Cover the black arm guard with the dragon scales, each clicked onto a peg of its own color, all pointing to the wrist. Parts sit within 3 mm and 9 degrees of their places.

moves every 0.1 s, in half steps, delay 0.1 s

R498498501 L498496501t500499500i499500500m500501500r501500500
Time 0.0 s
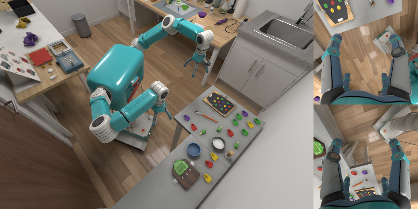C556 R503688361499600500537500593126t500427623i572500623m500572623r428500623e444647321 L566671437500600501462501407126t500573623i573500623m500427623r427500623e526632495

L506496511t500491500i491500500m500509500r509500500
L518498524t500488500i488500500m500512500r512500500
L530498540t500489500i489500500m500511500r511500500
R498496501 L538498549t500491500i489500500m500511500r511500500
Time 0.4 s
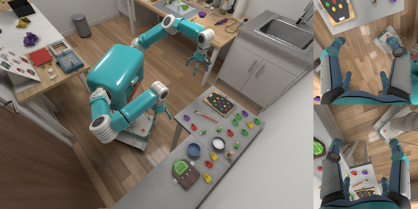C556 R503688361499600500537500593126t500427623i572500623m500572623r428500623e445647321 L569671440500600501462501407113t500563623i563500624m500437624r437500624e526632496

L538496549t500494500i489500500m500511500r511500500
L533496543t500495500i489500500m500511500r511500500
L521498529t500495500i489500500m500511500r511500500
L509498514t500494500i489500500m500511500r511500500
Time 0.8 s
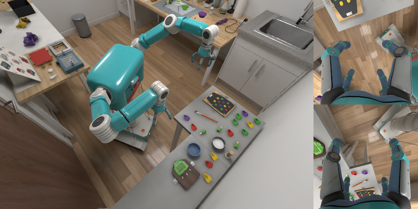C556 R503688361499600500537500593126t500427623i572500623m500572623r428500623e445647321 L577671450500600501463501407093t500555624i551500623m500449623r449500623e529634501

Lt500493500i489500500m500511500r511500500
Lt500492500i488500500m500512500r512500500
Lt500491500i488500500m500512500r512500500
Lt500491500i488500500m500512500r512500500
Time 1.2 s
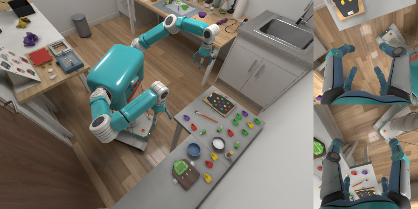C556 R503688361499600500537500593126t500427623i572500623m500572623r428500623e445647321 L577671450500600501462501407073t500547624i539500624m500461624r461500624e529635502

L497496500t500489500i487500500m500513500r513500500
L494494499t500488500i487500500m500513500r513500500
Lt500487500i487500500m500513500r513500500
Lt500487499i494500499m500507499r506500499
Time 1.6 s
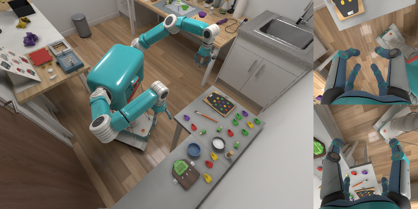C556 R503688361499600500537500593126t500427623i572500623m500572623r428500623e445647321 L577671450500600501462501407046t500534624i525500624m500475624r475500624e529635502

Lt500487499i493500499m500507499r507500499
Lt500489499i497500499m500503499r503500499
Lt500490496i482500492m500518492r518500492
L498496501t500497500i498500500m500502500r502500500
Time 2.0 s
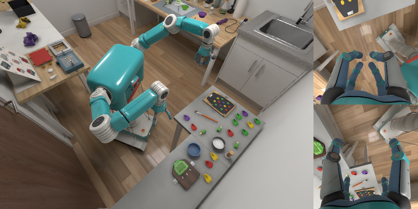C556 R503688361499600500537500593126t500427623i572500623m500572623r428500623e445647321 L577671450500600501462501407024t500520623i518500623m500482623r482500623e529634502

R497492500 L498490501t500493497i489500495m500511495r511500495
R497482500e506502495 L497482500t500482490i478500484m500522484r522500484e503492503
R497470503e509498492 L496470501t500501501i501500501m500499501r499500501e505484506
R497462503e509488495 L497460503t500493496i488500493m500512493r512500493e505474506
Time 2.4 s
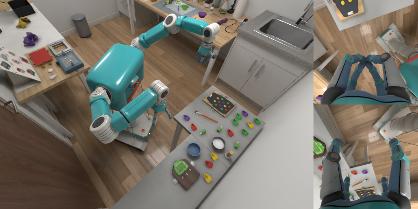C556 R503686361499600500537500593126t500427623i572500623m500572623r428500623e445647321 L577668450500600501462501407002t500509618i505500617m500493618r495500617e529634502

R498454501e509480498 L498454501t500507505i511500506m500491505r489500506e504472502
R498446501e507472499 L497446500e502466496
R497444500e506470501 L497444500t500506504e499466493
R497450500e506470501 L498448501i505500502r495500502e499466496
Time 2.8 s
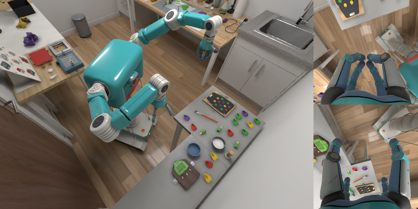C556 R503676362499600500537500593126t500427623i572500623m500572623r428500623e447643320 L577658450500600501463501407014t500514622i513500622m500487622r487500622e530628502

R498452501e506468501 L498452501e500464497
R498452501e503466500 L498452501e499462498
R498454501e503466500 L498454501e500462497
R498454501e503466500 L498454501e500462497
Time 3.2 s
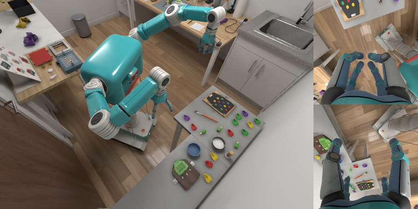C556 R503665361499600500537500593126t500427623i572500623m500572623r428500623e448636321 L577648450500600501463501407018t500516623i516500623m500485623r484500623e530620500

R498454501e503466500 L499452498e500462497
R497452500e503466500 L499454498e500462497
R497454500e503466500 L498454501e500460500
R498454501e503466500 L498454501e500460500
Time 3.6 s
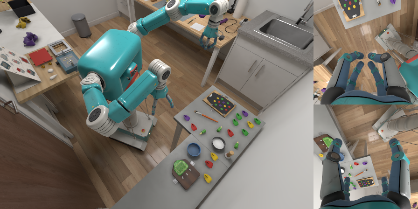C556 R503656361499600500537500593126t500427623i572500623m500572623r428500623e449628321 L577639450500600501462501407018t500516623i516500623m500484623r484500623e530611499

R498454501e504464502 L498454501e500462500
R498456501e503466500 L498456501e500462500
R498454501e504466502 L498454501e502462499
R498452501e506466501 L497452500e502462499
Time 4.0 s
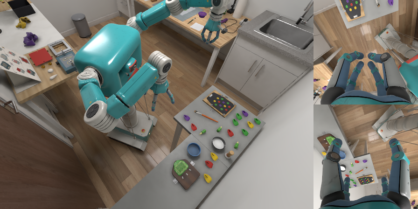C556 R503647361499600500537500593126t500427623i572500623m500572623r428500623e450620321 L577630450500600501463501407018t500516623i516500623m500484623r484500623e530603499

R498454501e504468499 L497454500e502462499
R497456500e504468499 L497456500e502462499
R497458500e506470501 L498456501e502462499
R498458501e506470501 L498456501e503464500
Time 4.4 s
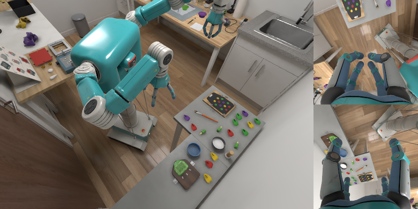C556 R503637361499600500537500593126t500427623i572500623m500572623r428500623e451613321 L577620450500600501463501407018t500516623i516500623m500484623r484500623e530594499

R498462501e507474499 L498462501e505466506
R498472501e506482498 L498472501e506474508
R498484501e504494499 L498484501e505486506
Re506504501 Le503498500
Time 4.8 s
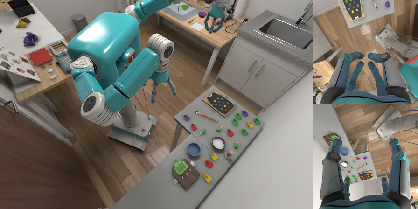C556 R503631361499600500537500593126t500427623i572500623m500572623r428500623e452608321 L577614450500600501463501407018t500516623i516500623m500484623r484500623e531587499

hold
hold
hold
hold
B500500499
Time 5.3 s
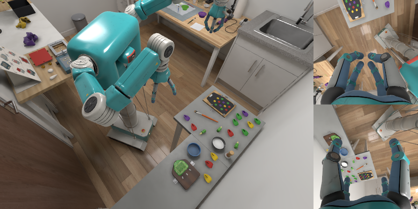C556 R503631361499600500537500593126t500427623i572500623m500572623r428500623e453608321 L577614450500600501463501407018t500516623i516500623m500484623r484500623e532587500

B501500494
B503500485
B504500475
R496496498 L496496498 B506499466
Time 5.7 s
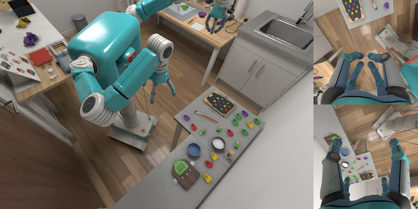C556 R502631360499600500539500592126t500427623i572500623m500572623r428500623e451608320 L578614447500600501460501408018t500516623i516500623m500484623r484500623e533587498

L496496498 B507498459
B509496453
R502500499 B510494448
L500498497 B511493443
